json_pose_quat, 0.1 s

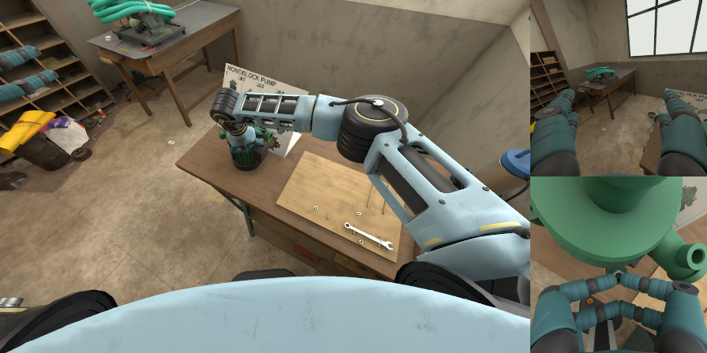R 551 22 194, 26 -17 -95, 9 -98 20, 3, tips 19 -9 108, 19 9 110, -19 5 106, -19 -4 107. L 477 426 527, 100 4 -7, 3 -99 -14, 112, tips 19 66 131, 19 -66 131, -19 -66 131, -19 66 131. Base. Camera 122 -3 674, 53 -4 -84, -8 -100 0
{"right": {"position": [0.551, 0.022, 0.194], "rotation": [0.092, 0.986, 0.058, 0.127], "gripper": 0.003, "thumb": [0.019, -0.009, 0.108], "index": [0.019, 0.009, 0.110], "middle": [-0.019, 0.005, 0.106], "ring": [-0.019, -0.004, 0.107]}, "left": {"position": [0.477, 0.426, 0.527], "rotation": [0.061, -0.731, 0.036, -0.679], "gripper": 0.112, "thumb": [0.019, 0.066, 0.131], "index": [0.019, -0.066, 0.131], "middle": [-0.019, -0.066, 0.131], "ring": [-0.019, 0.066, 0.131]}, "base": [0.000, 0.000, 0.000]}

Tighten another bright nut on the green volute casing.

{"right": {"position": [0.552, 0.031, 0.193], "rotation": [0.059, 0.973, -0.174, 0.142], "gripper": 0.000, "thumb": [0.019, -0.001, 0.101], "index": [0.019, -0.005, 0.097], "middle": [-0.019, -0.006, 0.096], "ring": [-0.019, 0.007, 0.096]}}
